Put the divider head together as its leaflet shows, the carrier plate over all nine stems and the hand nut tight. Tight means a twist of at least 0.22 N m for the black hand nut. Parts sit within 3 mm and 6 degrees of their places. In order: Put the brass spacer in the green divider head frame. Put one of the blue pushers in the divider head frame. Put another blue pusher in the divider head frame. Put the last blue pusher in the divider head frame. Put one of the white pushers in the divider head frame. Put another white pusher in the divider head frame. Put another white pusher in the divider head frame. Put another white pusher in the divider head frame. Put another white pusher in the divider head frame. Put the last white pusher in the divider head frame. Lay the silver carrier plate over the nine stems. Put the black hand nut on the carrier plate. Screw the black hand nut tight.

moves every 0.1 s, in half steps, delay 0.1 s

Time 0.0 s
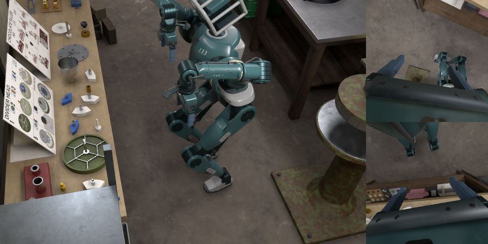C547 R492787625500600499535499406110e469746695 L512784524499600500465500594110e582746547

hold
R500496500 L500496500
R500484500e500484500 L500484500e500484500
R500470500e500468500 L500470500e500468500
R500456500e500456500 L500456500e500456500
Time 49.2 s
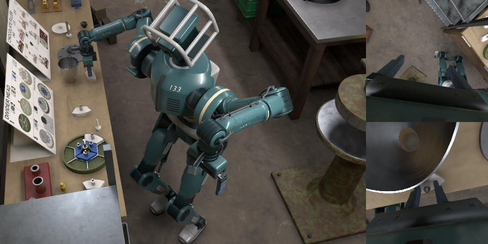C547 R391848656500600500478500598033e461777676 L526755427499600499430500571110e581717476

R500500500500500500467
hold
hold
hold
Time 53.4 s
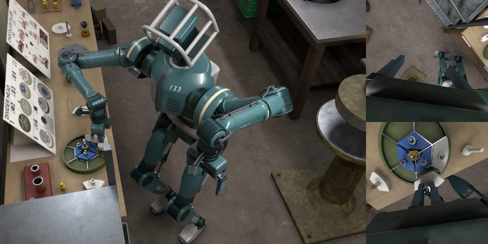C547 R425834530500600500503500600015e387783594 L526755427499600499430500571110e581716476

R494536502
R498532501e501508502
R500532500
R500532500
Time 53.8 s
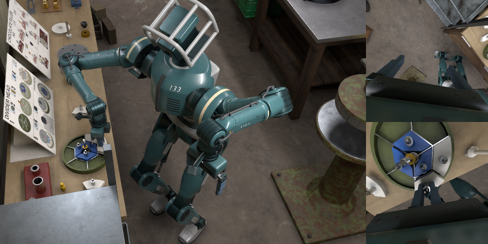C547 R424841530500600500504500600015e387785595 L526755427499600499430500571110e581717476

R500520500
R500508500
hold
hold
R500500500500500500518
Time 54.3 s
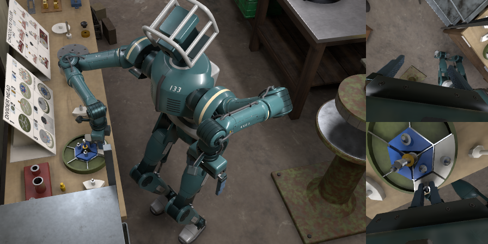C547 R424844530500600500504500600015e388787595 L526755427499600499430500571110e581717476

hold
hold
hold
hold
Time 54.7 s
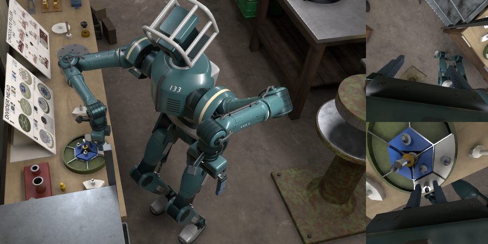C547 R424844530500600500504500600033e388787595 L526755427499600499430500571110e581717476

hold
R500484500
R500454500
R494424509501504502500
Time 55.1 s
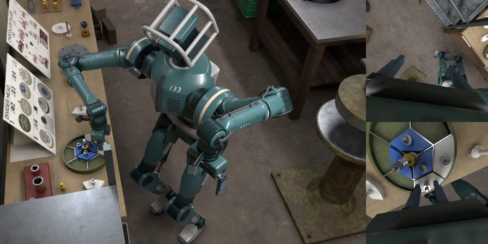C547 R424840530500600500504500600033e387785595 L526755427499600499430500571110e581717476

R483406529501514502500
R467414559500522500500
R450440590500526500500
R438468611502526499500
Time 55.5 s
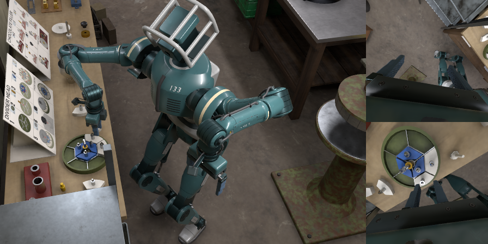C547 R419824538500600500515500599033e386779602 L526755427499600499430500571110e581717476

R433488618502526499500
R434498620502526499500
R434500620500528500500
R433506621501528502500
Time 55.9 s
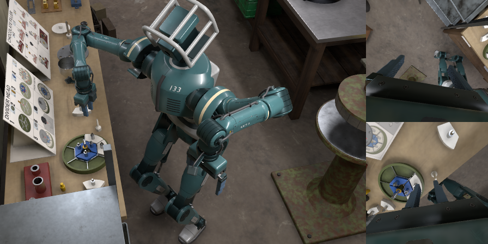C547 R404821566500600500536500593033e398774640 L526755427499600499430500571110e581717476

R432514620503526501500
R441532606503524501500
R454554582500522500500
R472566551500518500500
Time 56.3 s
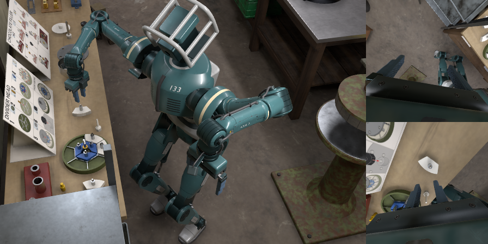C547 R392828587500600500552500585033e414769658 L526755427499600499430500571110e581717476

R487562523501514502500e508502509
R497544507501508502500
R501520497
hold
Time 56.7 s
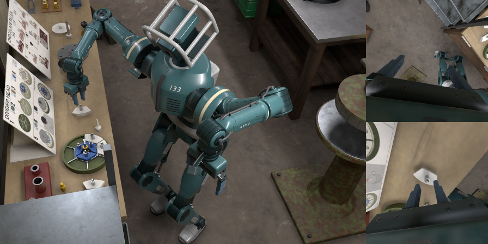C547 R390837590500600500557500582033e415769659 L526755427499600499430500571110e581717476

R500500500
hold
R500510500
R498530501
R499548503
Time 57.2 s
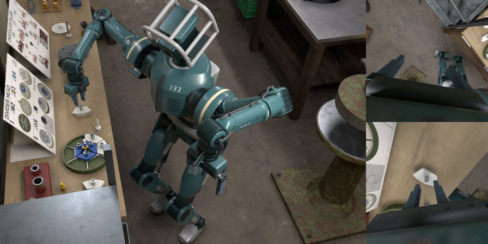C547 R390839590500600500557500582033e415769659 L526755427499600499430500571110e581717476

R499554503
R500542500
hold
R500504500
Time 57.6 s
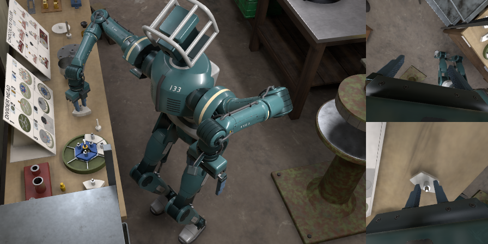C547 R390848590500600500557500582033e413770657 L526755427499600499430500571110e581717476

hold
hold
R500500500499500498467
hold
hold
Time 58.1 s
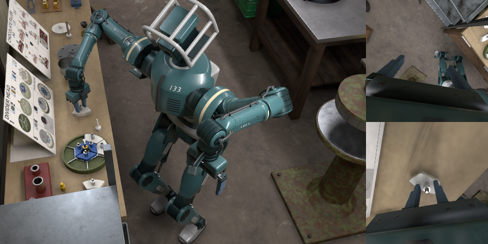C547 R390848590500600500557500582026e413770657 L526755427499600499430500571110e581717476

hold
hold
hold
R500484500
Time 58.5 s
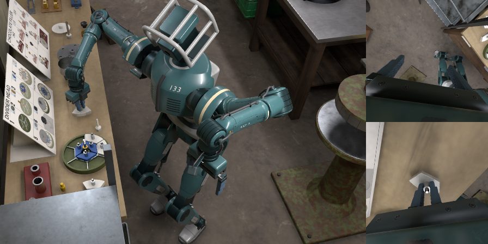C547 R390848590500600500557500582015e413770657 L526755427499600499430500571110e581717476

R500458500
R500428500
R499404498
R500392490
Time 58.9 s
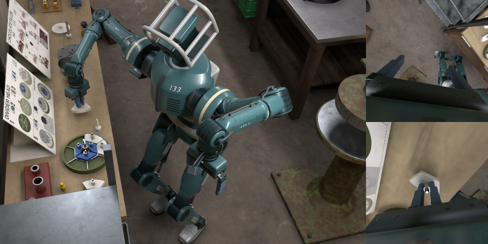C547 R390838591500600500557500582015e416768660 L526755427499600499430500571110e581717476

R506388474500498500500
R519406446500492500500
R533436414500484500500
R540468392502480499500
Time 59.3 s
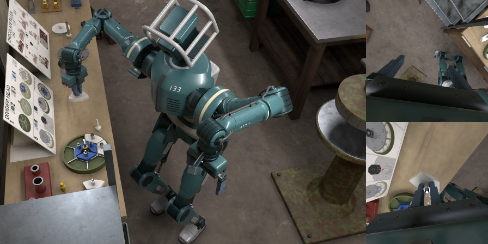C547 R393817583500600499554501584015e408770653 L526754427499600499430500571110e581717476

R542488384500480500500e411514391
R544496380499480498500e421510382
R543498383497480499500e436506372
R546500383500478500500e446508372
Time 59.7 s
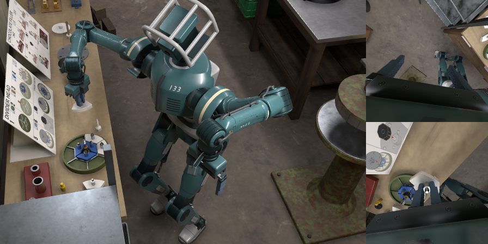C547 R402814559501600500541499591015e392773628 L526755427499600499430500571110e581717476

R543500383498478501500e461506365
R545500382498480501500e474504363
R543500383498480501500e486502369
R545506385499480498500
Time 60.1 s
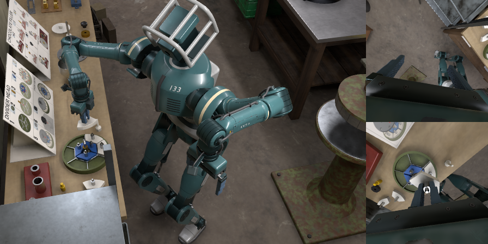C547 R411814534500600500527500596015e386774600 L526754427500600499430500571110e581716476

R541520387499478498500
R533542407498482501500
R520568445498488501500
R510574479
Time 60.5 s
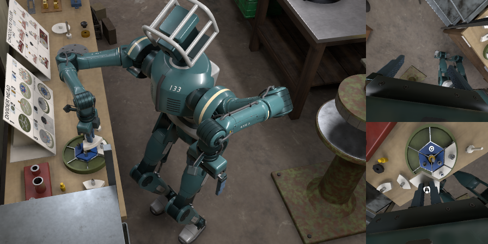C547 R419820513500600500514500599015e389777580 L526755427499600499430500571110e581717476

R502566496
R500544500
R498520501
hold
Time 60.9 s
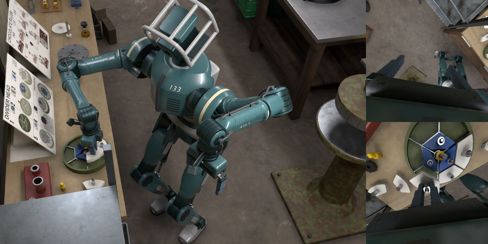C547 R420832512500600500513500599015e389782580 L526755427499600499430500571110e581717476

hold
hold
hold
R499516503500498500500
R497532507500496500500
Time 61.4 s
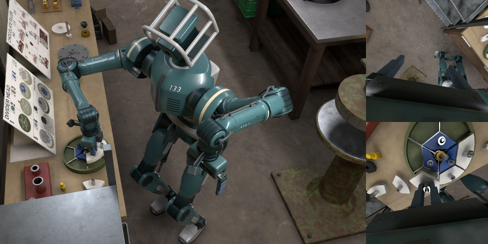C547 R419833512500600500512500599015e389783580 L526755427499600499430500571110e581717476

R497540507
R499534503
R500534500
R500532500
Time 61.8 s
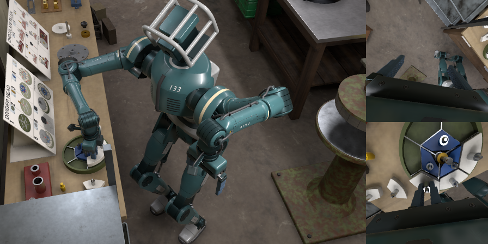C547 R419841513500600500511500599015e389786581 L526755427499600499430500571110e581717476

R502520499
hold
R500500500
hold
hold
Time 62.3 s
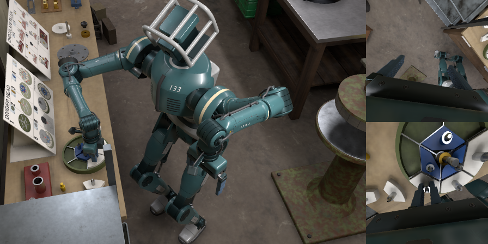C547 R419844513500600500511500599015e390788581 L526755427499600499430500571110e581717476

hold
R500500500500500500518
hold
hold
hold
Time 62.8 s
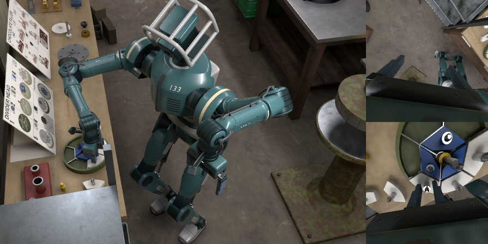C547 R419844513500600500511500599033e390788581 L526755427499600499430500571110e581717476

hold
hold
R500486500
R500460500
R492432503500506500500
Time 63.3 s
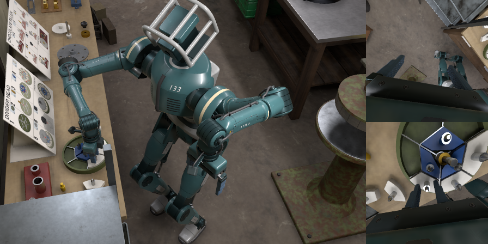C547 R419841513500600500511500599033e389786581 L526755427499600499430500571110e581717476

R478412507500518500500
R454416517500528500500
R422434527502534499500
R398462536502536499500e489472558
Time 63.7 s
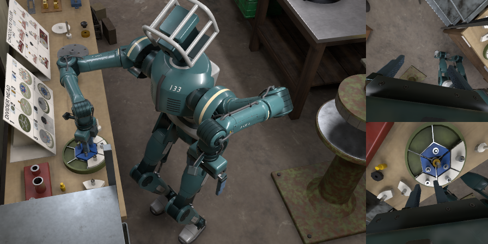C547 R410824516500600500528500596033e387779587 L526755427499600499430500571110e581717476

R389482540500536500500
R393494539500534500500
R401500536501530502500
R418502529501524502500
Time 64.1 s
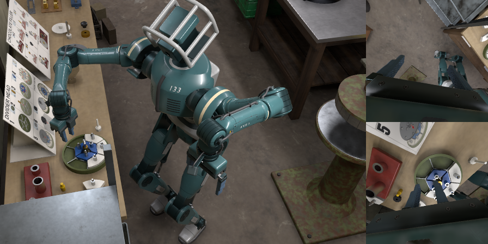C547 R388822524501600500550500586033e386776598 L526754427499600499430500571110e581717476

R438502523501520502500
R461500514500514500500
R483500507
R496500501
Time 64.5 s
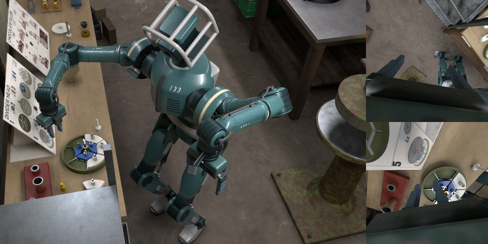C547 R379822528501600500559500581033e386776601 L526755427499600499430500571110e581717476

hold
hold
B500500503
B501501513
B502502528
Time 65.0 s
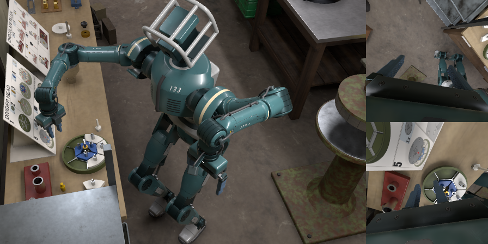C547 R379822526501600500558500582033e386776599 L528754427500600499429500570110e582717477

B503504544
B504506557
B504507565
B505507572
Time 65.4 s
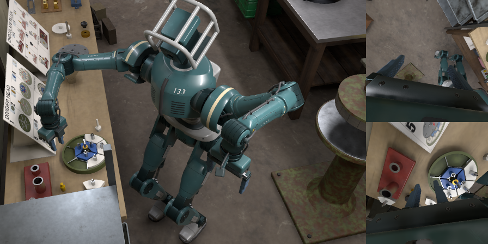C547 R388822503501600500545500589033e383776577 L549755428500600499419500559110e595717486

B505507576
B505507576
B505506572
B505506566
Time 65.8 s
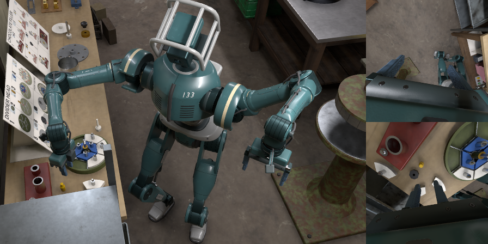C547 R403822477501600500527500596033e383776553 L576755435499600499409500542110e608717498

B504505556
B503504544
B502503529
B501501514
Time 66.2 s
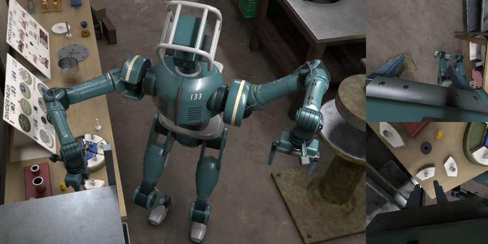C547 R419822458501600500511500599033e388776526 L596755444500600499404500527110e619717513

hold
hold
hold
hold
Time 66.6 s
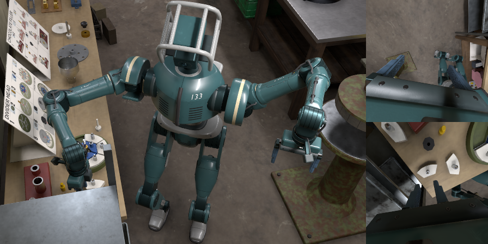C547 R419822458501600500511500599033e389776526 L597754444500600499404500527110e619717514

R499522503
R499546506
R497568507501500502500
R499580506
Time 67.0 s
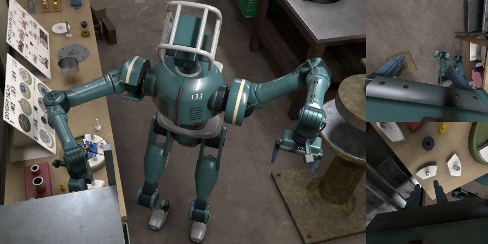C547 R419830459500600500511500599033e388779526 L597755444500600499404500527110e619717514

R499582503
R500576500
R500560500
R500542500
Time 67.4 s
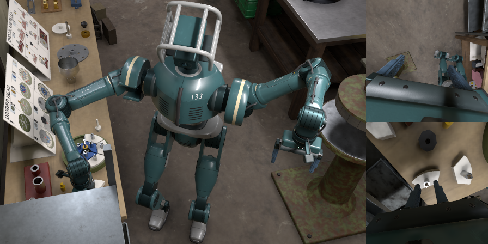C547 R418844459500600501511499599033e389784527 L597755444500600499404500527110e619717514

R500524500
hold
hold
hold
R500498500499500498467
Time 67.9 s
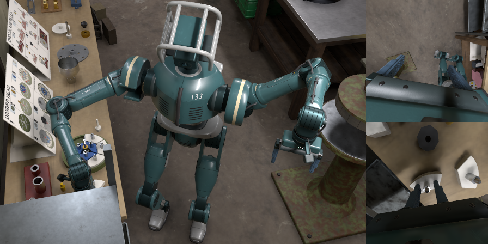C547 R418849459500600501511499599033e389787527 L597755444500600499404500527110e619717514

hold
hold
hold
hold
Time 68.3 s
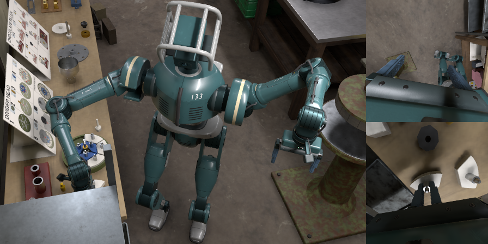C547 R418848459500600500511500599015e389787527 L597755444500600499404500527110e619717514

hold
R500484500
R500456500498500501500
R500420500
R500394500
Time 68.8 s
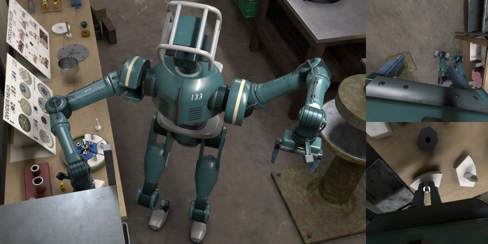C547 R418843459500600499511501599015e388784528 L597755444500600499404500527110e619717514

R495384513500492500500
R486386536500476500500
R475406570500454500500
R465444601503430501500e465470594
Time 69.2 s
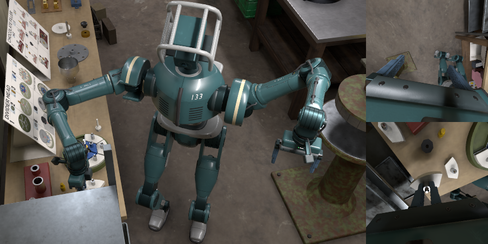C547 R417819464500600499499501600015e385776534 L597755444500600499404500527110e619717514

R460476622503416501500
R457494629502410499500
R459506628502410499500
R457518629501410502500
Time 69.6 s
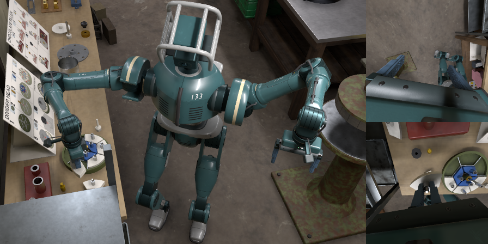C547 R409814489500600499444501583015e379773560 L597755444500600499404500527110e619717514

R465540609501422502500
R479566568502446499500
R492578530502472499500
R498570511
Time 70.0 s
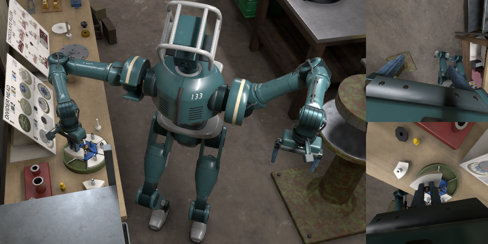C547 R403825507500600500412500547015e381772579 L597754444500600499404500527110e620717514

R499546503500498500500
R500520500
hold
R500498500
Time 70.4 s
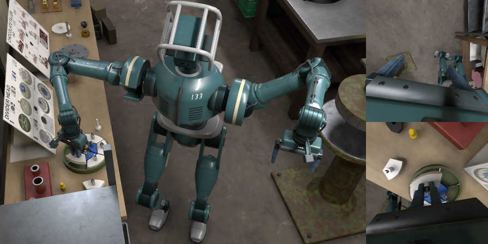C547 R402833508500600500411500545015e382772580 L597755444500600499404500527110e619717514

hold
hold
R499516503500498500500
R497532507500496500500
R497538507
